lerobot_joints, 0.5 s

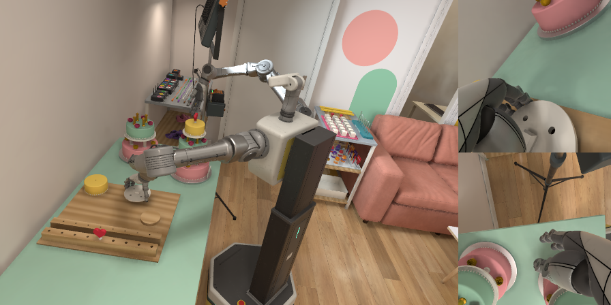R joints 110 40 -117 65 -23 56 -66, 734 25 342, 8 91 -41, -4 -41 -91, 45, tips 26 88 116, 35 145 115, 6 155 121, -23 146 116. L joints 25 96 -56 108 -130 28 -125, 481 496 27, 0 0 -100, -100 -9 0, 104, tips 8 17 129, 25 -120 131, 7 -122 130, -12 -119 129. Torso joints 728. Base. Camera -584 1141 1027, 55 -67 -50, -71 -69 15
{"right_j1.pos": 109.5, "right_j2.pos": 40.3, "right_j3.pos": -117.4, "right_j4.pos": 64.6, "right_j5.pos": -23.0, "right_j6.pos": 56.4, "right_j7.pos": -65.7, "right_grip.pos": 44, "right_thumb_x.pos": 26.3, "right_thumb_y.pos": 88.1, "right_thumb_z.pos": 116.4, "right_index_x.pos": 35.1, "right_index_y.pos": 144.5, "right_index_z.pos": 115.0, "right_middle_x.pos": 5.6, "right_middle_y.pos": 154.6, "right_middle_z.pos": 121.1, "right_ring_x.pos": -23.1, "right_ring_y.pos": 146.0, "right_ring_z.pos": 116.0, "left_j1.pos": 25.1, "left_j2.pos": 95.7, "left_j3.pos": -56.4, "left_j4.pos": 108.1, "left_j5.pos": -129.9, "left_j6.pos": 27.7, "left_j7.pos": -125.0, "left_grip.pos": 100, "left_thumb_x.pos": 8.0, "left_thumb_y.pos": 17.1, "left_thumb_z.pos": 128.6, "left_index_x.pos": 25.0, "left_index_y.pos": -119.7, "left_index_z.pos": 130.8, "left_middle_x.pos": 6.8, "left_middle_y.pos": -121.6, "left_middle_z.pos": 130.5, "left_ring_x.pos": -11.7, "left_ring_y.pos": -119.1, "left_ring_z.pos": 128.6, "t1.pos": 727.9, "forward.pos": 0.0, "left.pos": 0.0, "turn_left.pos": 0.0}

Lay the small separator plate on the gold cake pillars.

{"right_j1.pos": 109.5, "right_j2.pos": 40.4, "right_j3.pos": -117.4, "right_j4.pos": 64.6, "right_j5.pos": -23.0, "right_j6.pos": 56.4, "right_j7.pos": -65.8, "right_grip.pos": 43, "right_thumb_x.pos": 26.3, "right_thumb_y.pos": 89.0, "right_thumb_z.pos": 116.2, "right_index_x.pos": 35.0, "right_index_y.pos": 144.5, "right_index_z.pos": 115.0, "right_middle_x.pos": 5.6, "right_middle_y.pos": 154.8, "right_middle_z.pos": 121.0, "right_ring_x.pos": -23.1, "right_ring_y.pos": 145.9, "right_ring_z.pos": 116.1, "left_j1.pos": 29.3, "left_j2.pos": 98.3, "left_j3.pos": -55.8, "left_j4.pos": 109.8, "left_j5.pos": -122.1, "left_j6.pos": 30.8, "left_j7.pos": -129.8, "left_grip.pos": 100, "left_thumb_x.pos": 7.3, "left_thumb_y.pos": 5.0, "left_thumb_z.pos": 131.3, "left_index_x.pos": 24.1, "left_index_y.pos": -110.3, "left_index_z.pos": 133.7, "left_middle_x.pos": 6.8, "left_middle_y.pos": -115.5, "left_middle_z.pos": 132.0, "left_ring_x.pos": -11.6, "left_ring_y.pos": -115.0, "left_ring_z.pos": 129.7, "t1.pos": 727.9, "forward.pos": 0.0, "left.pos": 0.0, "turn_left.pos": 0.0}
